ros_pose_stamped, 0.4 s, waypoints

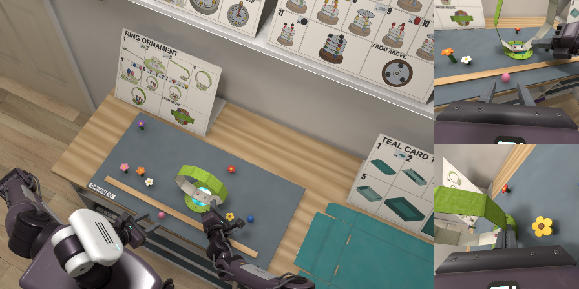R 497 -62 842, 76 49 -42, -1 -65 -76, 1. L 338 99 859, 78 -26 -57, -31 -95 0, 46. Base. Camera -43 -370 2398, 43 23 -87, 46 -89 -1
right_pose: {position: {x: 0.4971, y: -0.0619, z: 0.8423}, orientation: {x: -0.825, y: 0.179, z: -0.381, w: 0.378}}
right_gripper: {position: 0.0007}
left_pose: {position: {x: 0.3382, y: 0.0993, z: 0.8586}, orientation: {x: 0.875, y: -0.140, z: 0.458, w: 0.074}}
left_gripper: {position: 0.0456}
base: {forward: 0.0000, left: 0.0000, turn_left: 0.000}

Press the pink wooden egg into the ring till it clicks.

right_pose: {position: {x: 0.4971, y: -0.0618, z: 0.8421}, orientation: {x: -0.825, y: 0.179, z: -0.381, w: 0.376}}
right_gripper: {position: 0.0004}
left_pose: {position: {x: 0.3497, y: 0.0971, z: 0.8480}, orientation: {x: 0.876, y: -0.141, z: 0.456, w: 0.073}}
